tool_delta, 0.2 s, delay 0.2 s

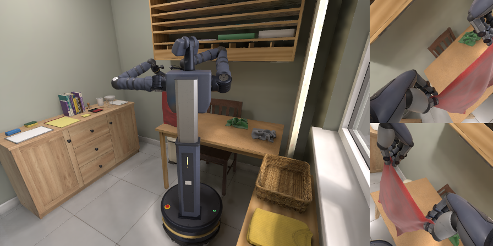R -12 319 1529, 0 100 0, 9 0 100, 0, tips 17 31 124, 21 47 125, 4 45 125, -13 47 122, -28 49 109. L -192 320 1632, 0 100 0, -64 0 -77, 0, tips 16 -35 125, 22 -51 126, 4 -50 126, -12 -47 122, -28 -49 109. Base. Camera 788, -1 39 92, 100 3 0

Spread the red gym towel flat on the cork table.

R502494517500500500499t502529488i498483491m502493497r500500500l500500500 L501506518500500500499t503465483i496519491m501509495r500500500l501499500 B500500500
